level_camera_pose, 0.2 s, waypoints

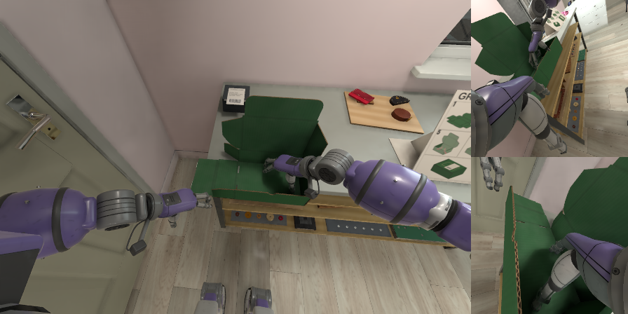R 154 569 298, -1 100 2, -72 -3 69, 96, tips 15 -13 123, 24 105 124, 6 110 124, -10 41 66. L -134 549 170, 6 100 3, -84 7 -53, 96, tips 15 12 123, 23 -105 125, 6 -106 125, -10 -40 66. Base. Head 5 55. Camera 1383, 0 82 57, 100 0 0
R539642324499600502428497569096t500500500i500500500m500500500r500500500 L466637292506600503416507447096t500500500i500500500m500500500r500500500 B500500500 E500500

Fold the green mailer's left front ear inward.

R539645324500600500428500569090t500502501m501494502 L472637298505600503413505451096 E499500
